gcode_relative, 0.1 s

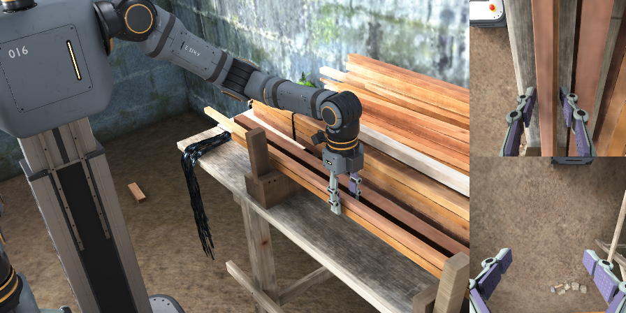R 641 -216 265, 0 0 -100, 0 100 0, 106. L 458 480 110, 0 0 -100, 0 100 0, 40. Camera 1232 -156 836, -78 38 -50, 51 85 -14

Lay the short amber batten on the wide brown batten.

G4 P0
